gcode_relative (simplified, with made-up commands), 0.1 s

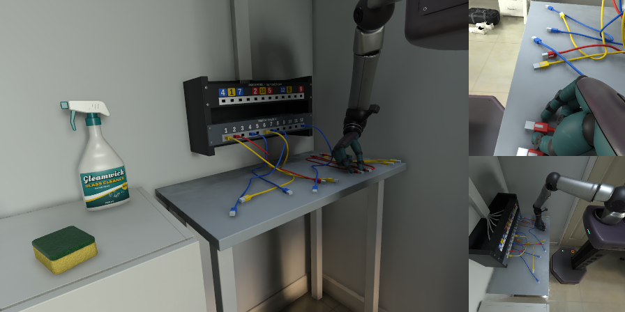R 406 -174 794, -50 15 -86, 30 95 -1, 10, tips 16 29 125, 16 64 126, 6 43 74, -10 40 66, -22 39 60. Base. Camera -43 588 1031, 82 -53 -20, -56 -83 -8

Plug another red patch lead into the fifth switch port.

G91 G1 X0.0 Y0.0 Z0.0 A0.0 B0.0 C0.0 S3.2
M100 (thumb) 0.3 1.1 0.1
M100 (index) 0.1 -1.3 0.2
